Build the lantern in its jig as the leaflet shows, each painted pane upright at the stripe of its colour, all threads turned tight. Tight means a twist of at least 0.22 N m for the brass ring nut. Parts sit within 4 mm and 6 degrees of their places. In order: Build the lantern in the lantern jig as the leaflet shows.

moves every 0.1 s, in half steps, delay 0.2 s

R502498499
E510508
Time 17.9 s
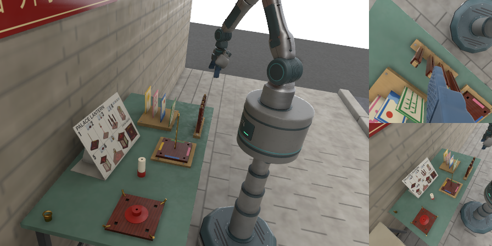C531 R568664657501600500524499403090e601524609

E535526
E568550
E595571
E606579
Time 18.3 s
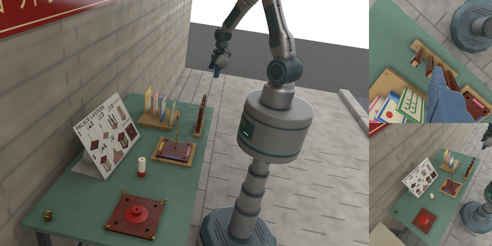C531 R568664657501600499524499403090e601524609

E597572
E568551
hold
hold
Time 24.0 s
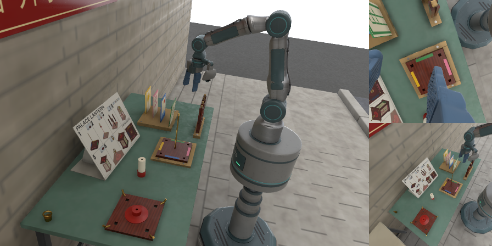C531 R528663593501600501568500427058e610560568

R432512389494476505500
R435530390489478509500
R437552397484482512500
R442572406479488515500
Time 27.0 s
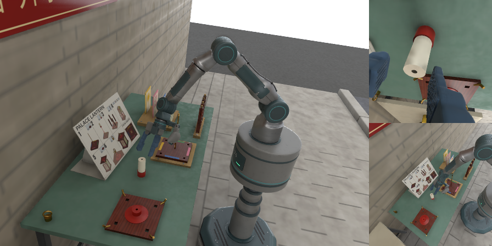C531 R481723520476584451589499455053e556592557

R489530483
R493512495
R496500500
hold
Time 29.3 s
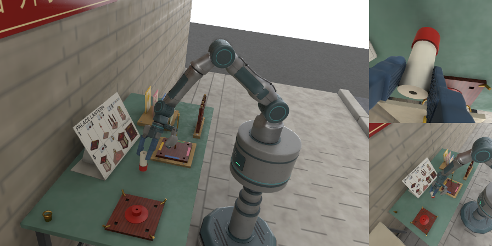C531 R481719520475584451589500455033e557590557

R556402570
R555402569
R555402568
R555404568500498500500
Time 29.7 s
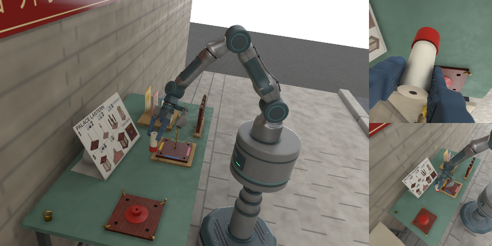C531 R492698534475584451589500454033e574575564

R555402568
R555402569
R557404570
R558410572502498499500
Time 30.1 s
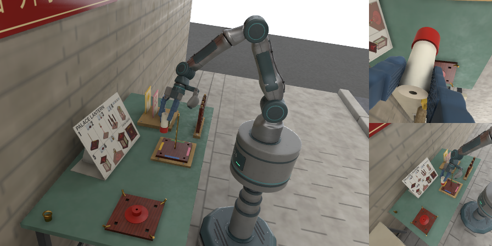C531 R503678549475583451589500455033e594565569

R560428575
R559454574
R543488552
R525512528
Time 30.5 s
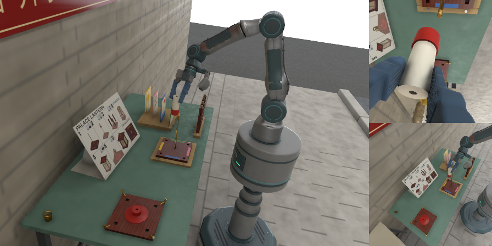C531 R515663565475584451590501455033e609560571

R509514509
hold
hold
hold
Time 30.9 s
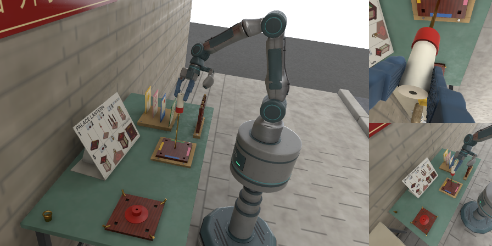C531 R518665568476584451590500456033e609560572

hold
R502498499
R502502499
R499506498499500498500
R499508498
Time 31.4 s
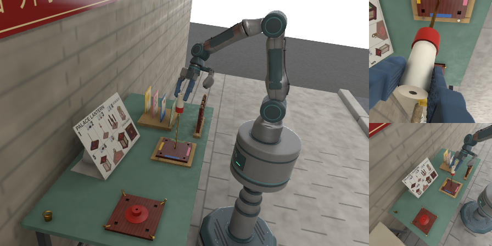C531 R518665568476584451590500456033e609560572

R501508497
R504508498
R504508498
R502508499
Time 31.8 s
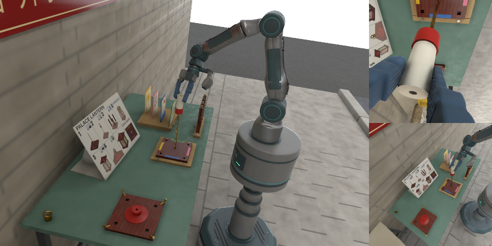C531 R517667568477584451590499456033e607561572

R502508499
R502506499500500500500
R504502498
hold
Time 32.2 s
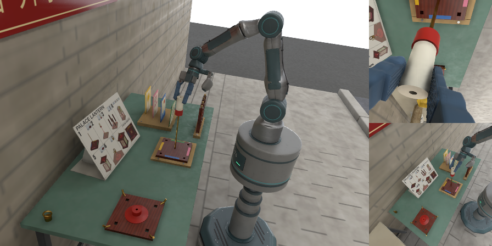C531 R517670568477584451590499456033e606561573

hold
hold
hold
hold
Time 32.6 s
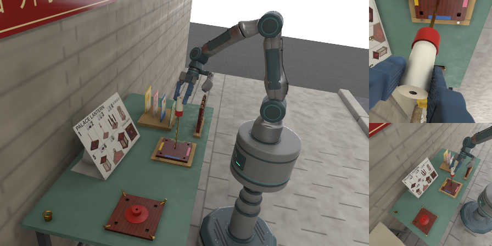C531 R517670568477584451590499456033e606561573

hold
R503496496
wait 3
R503518501
R502542499
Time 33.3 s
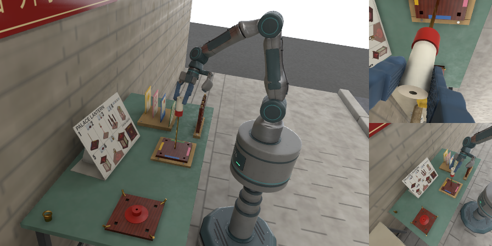C531 R517670568477584451590499456033e606561573

R502568499
R502584499
R502594499
R502594499
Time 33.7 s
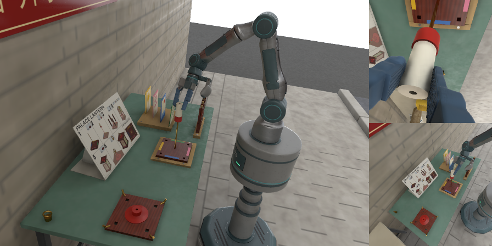C531 R517681568477584450590499456033e601563575

R504594498
R504594498
R504594498
R502590499
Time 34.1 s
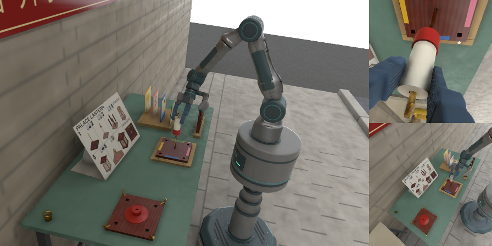C531 R517704568477584450590499456033e583572581

R502580499
R504566500
R504544500
R504524498
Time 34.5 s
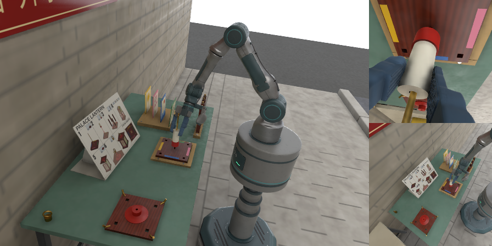C531 R517722568477583450590499456033e570582586

R502508499
hold
hold
R505498497500500500519
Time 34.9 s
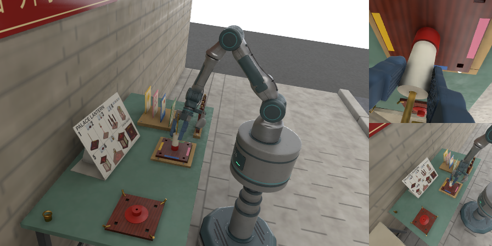C531 R517726568476584450590499456033e568584587

R509498496
hold
hold
hold
hold
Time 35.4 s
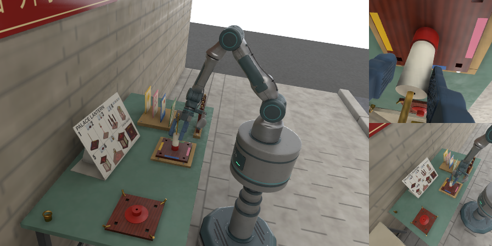C531 R518726568476584450590499456052e568584587

hold
R509480509
R515458521
R520436535
R525424546502500499497
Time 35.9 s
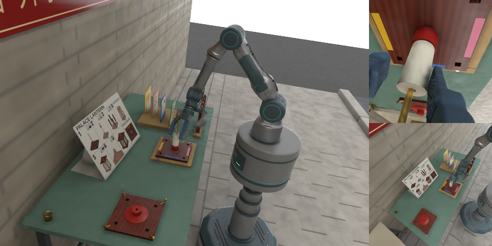C531 R519723569477584450590499456052e569583587

R534420559507496496500
R543424572514492493492
R551432586522488489500
R556438597527486487496
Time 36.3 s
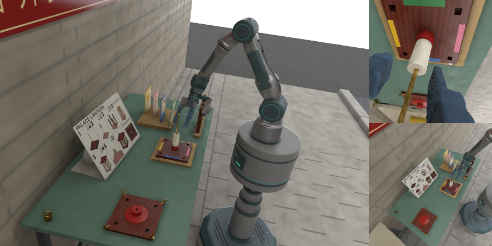C531 R525708580478585453590499457045e583574588

R561446604530484489500
R563454608532484489500
R566466610534484487500
R566476613534484488500
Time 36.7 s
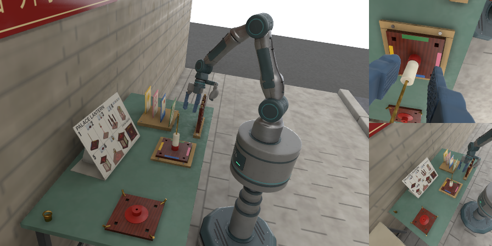C531 R538695604490595471595500468040e600565585

R566486612533484492500
R562494605531486493497
R549498581525490494500
R532498554517492494500
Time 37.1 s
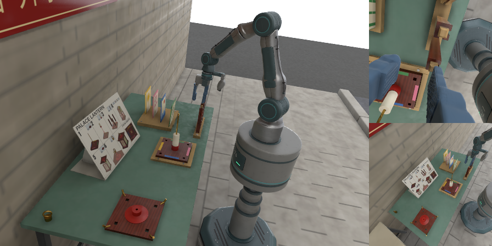C531 R552692627497600492598501478040e606563586

R516498527
R506498509506498499500
hold
hold
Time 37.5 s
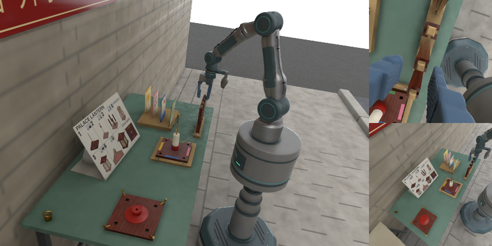C531 R556692635500600499598500482037e607563587

hold
hold
R502518498500502500497
R502538498
R502558498
